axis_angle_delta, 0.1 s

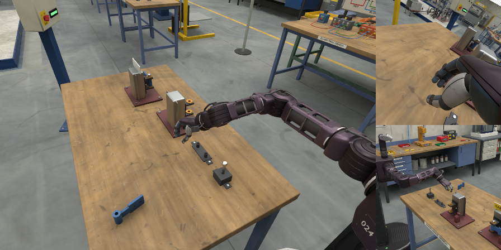R 516 -479 111, 31 0 -95, 42 -90 13, 22, tips 12 22 105, 20 57 105, 5 57 105, -8 34 55, -18 33 50. Base. Camera 637 127 681, -18 -75 -64, -98 21 3

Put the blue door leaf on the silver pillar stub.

position: 4.4 4.5 -0.8; rotation: 0.38 0.48 0.79 1.9; thumb: 0.0 0.0 0.0; index: 0.0 0.0 0.0; middle: 0.0 0.0 0.0; ring: 0.0 0.0 0.0; little: 0.0 0.0 0.0
base: 0.0 0.0 0.0
